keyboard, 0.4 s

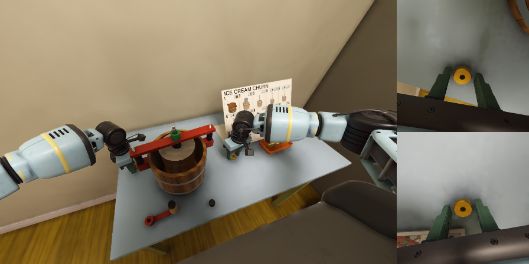R 168 529 370, 1 100 0, -89 1 -46, 42. L -295 527 310, 0 100 0, 46 0 -89, 41. Base. Head -18 45. Camera 548, 0 71 71, 100 0 0

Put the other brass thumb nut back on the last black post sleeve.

R> f3 L> f4
